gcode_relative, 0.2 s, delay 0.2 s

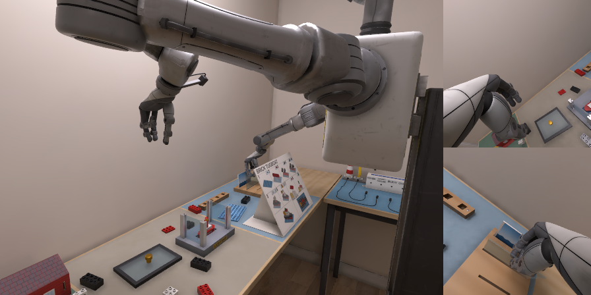R 663 -618 895, -19 1 -98, 98 -1 -20, 0, tips 18 45 133, 25 61 134, 6 61 133, -11 41 64. L 543 240 1249, 0 0 -100, -100 10 0, 47, tips 13 -19 134, 26 -82 136, 7 -83 136, -11 -43 71. Base. Camera -21 777 1387, 54 -82 -21, -83 -55 2

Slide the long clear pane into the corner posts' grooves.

T1 G91 G1 X-0.5 Y0.4 Z4.8
T1 M100 (thumb) 1.1 3.6 -1.4
T1 M100 (index) 0.0 -1.0 -0.4
T1 M100 (middle) 0.2 -1.3 -0.9
